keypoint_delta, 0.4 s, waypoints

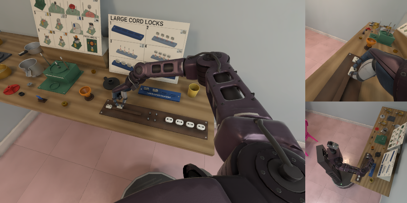R -159 511 348, -13 88 -45, -97 -2 25, 6, tips 13 25 104, 13 50 105, 6 37 58, -8 34 51, -18 34 47. Base. Head -22 54. Camera 551, 0 81 58, 100 0 0

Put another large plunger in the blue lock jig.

R532477482512523567524524564t500508498i501493498m500500497r500501498l500501498 B500500500
